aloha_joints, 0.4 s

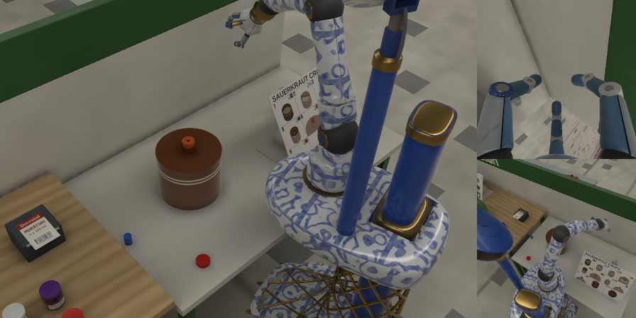R joints 29 19 -6 103 28 20 3, 577 -305 386, 61 -25 -75, 32 -79 53, 55, tips 0 -36 147, 31 18 146, -31 18 147. Torso joints 583. Base. Camera -305 1113 1381, 38 -62 -69, -84 -54 2
[0.505, 0.324, -0.099, 1.792, 0.480, 0.349, 0.058, 0.39, 0.000, -0.036, 0.147, 0.031, 0.018, 0.146, -0.031, 0.018, 0.147, 0.583, 0.000, 0.000, 0.000]

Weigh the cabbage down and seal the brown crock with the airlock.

[0.681, 0.478, -0.038, 1.741, 0.510, 0.398, -0.162, 0.39, 0.000, -0.036, 0.147, 0.031, 0.018, 0.146, -0.031, 0.018, 0.147, 0.583, 0.000, 0.000, 0.000]
